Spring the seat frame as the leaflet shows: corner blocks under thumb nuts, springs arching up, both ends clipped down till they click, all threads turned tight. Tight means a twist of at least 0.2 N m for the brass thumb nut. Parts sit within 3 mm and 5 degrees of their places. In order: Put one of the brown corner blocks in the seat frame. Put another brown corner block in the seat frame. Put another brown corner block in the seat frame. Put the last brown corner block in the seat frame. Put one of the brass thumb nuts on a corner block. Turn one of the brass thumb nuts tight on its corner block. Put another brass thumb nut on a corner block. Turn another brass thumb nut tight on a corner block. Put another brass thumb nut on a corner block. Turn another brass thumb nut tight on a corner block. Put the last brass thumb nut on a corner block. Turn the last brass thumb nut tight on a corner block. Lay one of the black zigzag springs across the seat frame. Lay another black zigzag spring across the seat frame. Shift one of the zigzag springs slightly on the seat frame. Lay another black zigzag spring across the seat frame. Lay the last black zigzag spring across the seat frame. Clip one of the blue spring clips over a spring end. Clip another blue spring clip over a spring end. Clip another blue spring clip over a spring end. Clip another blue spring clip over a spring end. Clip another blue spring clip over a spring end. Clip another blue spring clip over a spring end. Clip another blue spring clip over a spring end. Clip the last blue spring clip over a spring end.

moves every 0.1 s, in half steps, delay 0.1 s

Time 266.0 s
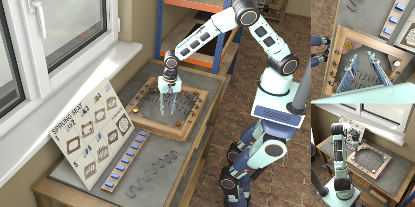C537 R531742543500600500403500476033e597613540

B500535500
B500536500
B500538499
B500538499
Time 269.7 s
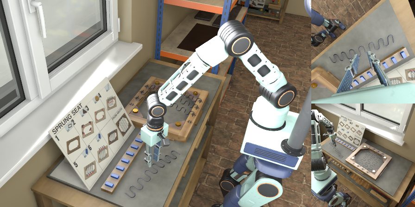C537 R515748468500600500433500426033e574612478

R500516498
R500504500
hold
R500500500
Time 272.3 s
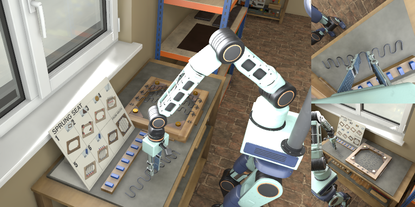C537 R516758467500600500436500423025e570616477

R504426517500508500500
R508416543500518500500
R511420569500528498500
R514444592499536498500
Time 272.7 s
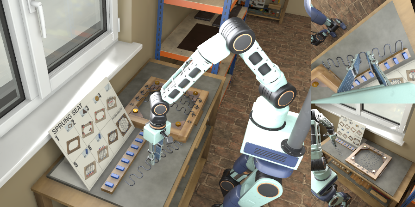C537 R517743472500600500431500428025e577608480

R514468607500542498500
R518488616500546498500
R518498614500546500500
R516500614500548500500
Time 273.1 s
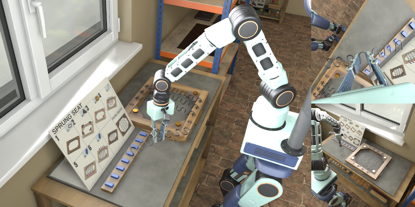C537 R521735495501600499412500453025e582602490

R518500614502548499500
R517500618502546499500
R518502616502546500500
R517502618500548500500
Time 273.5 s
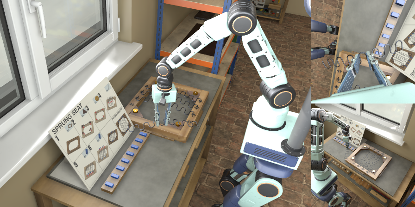C537 R525735523501600499400500491025e581602500

R514502617500548500500
R506510613502544499500
R497522609502540499500
R480538586502530500500
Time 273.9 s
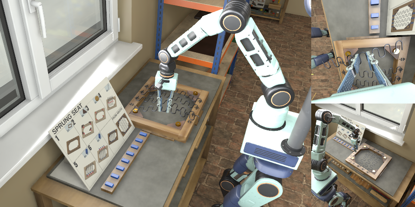C537 R527736546501600499403501523025e577605508

R468546562502518500500
R469540533502508500500
R478526515
R489512503
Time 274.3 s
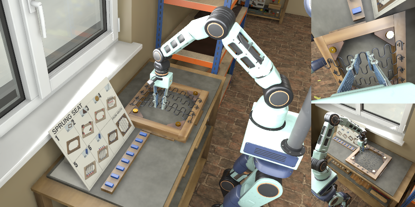C537 R522745560502600499408502538025e568616515

hold
hold
hold
hold
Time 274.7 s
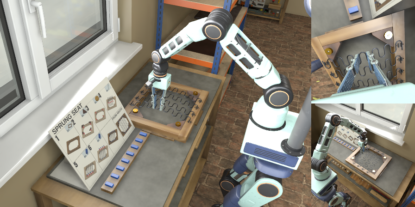C537 R520747561501600499408501538025e567617516

hold
R500504500
R502508500
R502510500500500502500
R500512500
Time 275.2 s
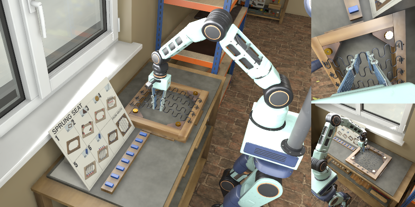C537 R521748561501600499407501538025e566617516

R500512500
R500510500
R500500500
hold
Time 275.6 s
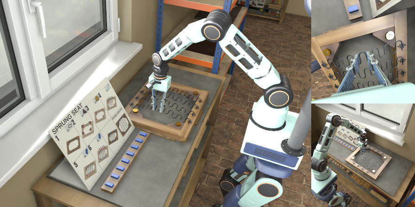C537 R521750560500600499407500538025e566618517

hold
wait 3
R502500500500500500510
R501500502500500500506
hold
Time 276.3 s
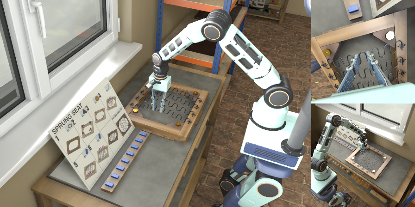C537 R521750560500600499407500538027e566618517

R500500500
hold
hold
R498488500
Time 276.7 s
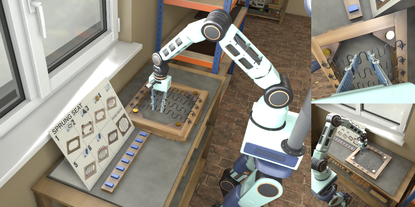C537 R521750561500600499407500538032e566618517

R497476495500498500500
R489476477502490500497
R481486452500480498500
R467496426500468498500
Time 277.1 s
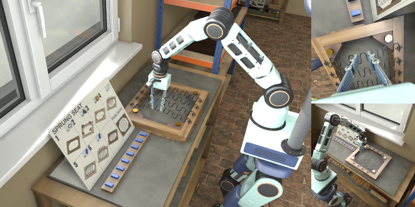C537 R519745557500600500406500533029e568616515

R458500407500460500500
R453500393500456500500
R453500393500454500500
R452500391500454500500
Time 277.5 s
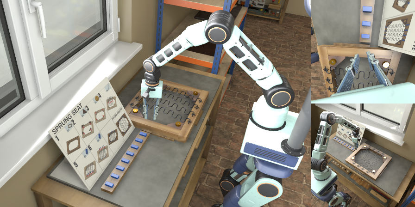C537 R509745533500600500400500498028e566615504

R452500391500454500500
R453500391500454500500
R452502391500452500500
R452502391500452500500
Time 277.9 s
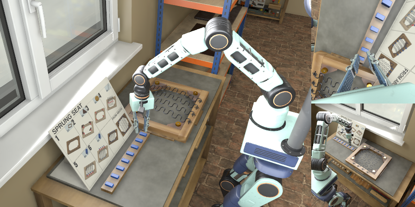C537 R498745509501600501407501463028e564619494

R452500391498454501500
R452500389498454501500
R452500391500454502500
R452502391500452500500
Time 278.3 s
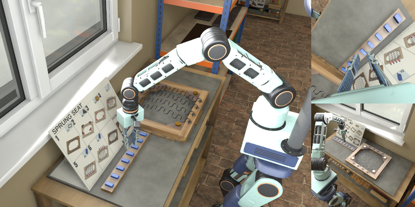C537 R489745488501600500423501436028e561623488

R453502393500454500500
R453506393500456502500
R452510395500460502500
R460522407500470502500
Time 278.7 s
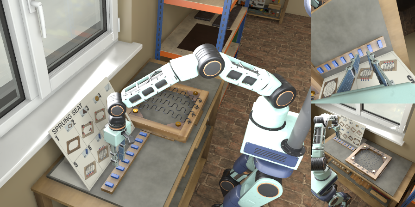C537 R477747461501600501453501412028e555638477

R466530423498480501500
R478528449498490501500
R487522470
R493512488500498502500
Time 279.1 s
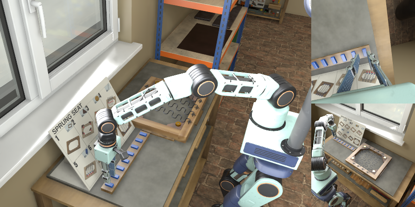C537 R472752449501600501462501408028e551650473

hold
hold
hold
R502508500498502500500
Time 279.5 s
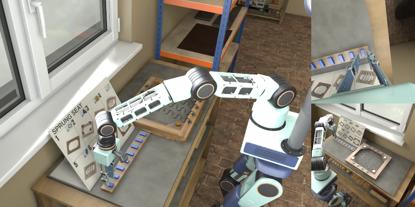C537 R472753448500600500462500407028e551652472

R502518500
R500524502
R500524500
R500520500
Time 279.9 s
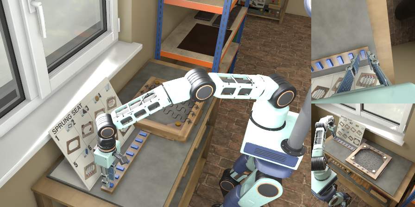C537 R472757449500600500461500408028e550654472

R500518500
hold
R500502500
R500498500500500500479
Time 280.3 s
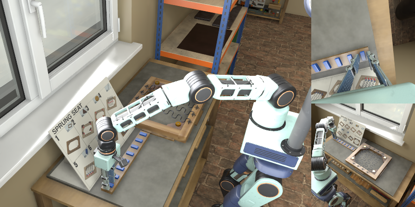C537 R472760449500600500461500408028e550656472

hold
hold
hold
hold
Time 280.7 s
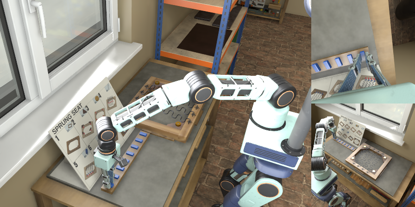C537 R472760449500600500461500408015e550656472

hold
hold
hold
R500486500
R504468499
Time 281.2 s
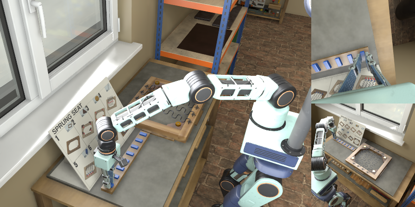C537 R472760449500600500461500408015e550656472

R518446501
R535432501
R547414502
R555408504
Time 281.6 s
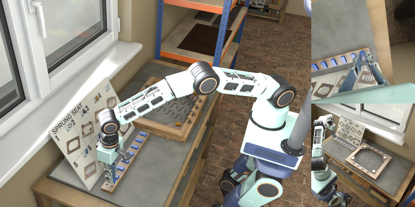C537 R477747449499600499461499408015e556638473

R560408509
R562412516
R568424532
R572434549
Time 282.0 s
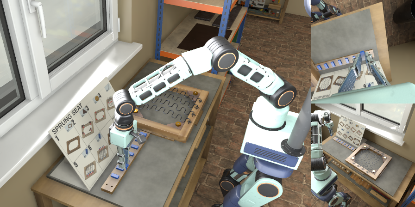C537 R488729450499600499462499408015e565622475

R572450566
R571462576
R570474580
R569480586
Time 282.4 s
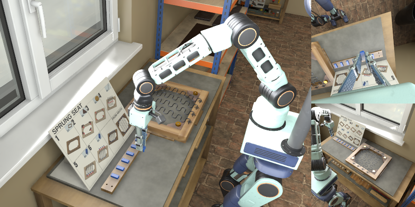C537 R504717464499600499461499408015e580605483

R566488589
R566492591
R563496592
R562500590500500498500
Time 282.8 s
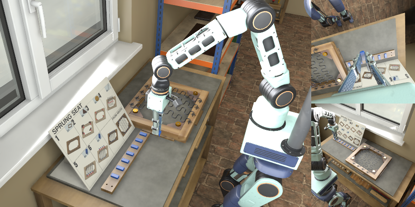C537 R519714483499600499462499408015e593596492

R563502592
R563500592
R561500592
R561500592
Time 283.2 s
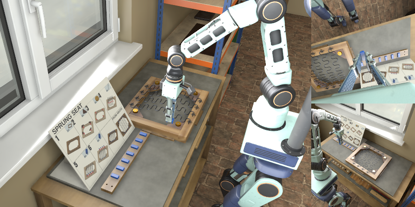C537 R533714503500600499462499408015e603591499

R561500592
R561500592
R560502590
R558508589
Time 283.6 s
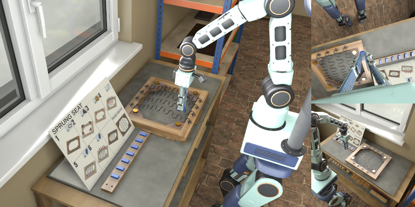C537 R546714524500600499462499408015e612588504

R555530584
R548556570
R531582547
R516598525e423528528
